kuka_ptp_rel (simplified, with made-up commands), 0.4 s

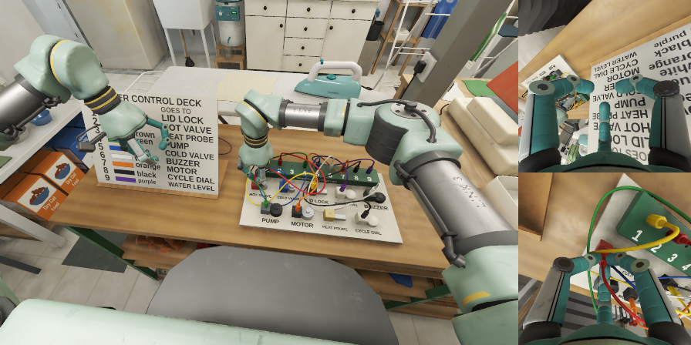R joints 85 2 -97 79 -124 99 -42, 499 66 890, 1 0 -100, 0 -100 0, 7, tips 0 -13 146, 8 5 146, -10 6 146. L joints 68 64 -54 108 -121 119 92, 441 317 1012, 0 -31 -95, 0 95 -31, 34, tips 0 25 133, 21 -12 133, -22 -12 133. Torso joints 377. Base. Camera 100 11 1406, 62 7 -78, 12 -99 0

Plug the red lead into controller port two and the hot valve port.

R: PTP_REL {A1 -0.33, A2 -0.14, A3 -0.17, A4 -0.57, A5 -0.01, A6 -0.33, A7 -0.23}
R: GRIP(22.6)
R: SET_thumb({thumb_x 0.0, thumb_y 6.4, thumb_z -5.8})
R: SET_index({index_x -6.8, index_y -4.3, index_z -8.4})
R: SET_middle({middle_x 6.9, middle_y -4.2, middle_z -8.5})
L: PTP_REL {A1 0.07, A2 -0.12, A3 -0.11, A4 -0.31, A5 -0.06, A6 0.04, A7 -0.19}
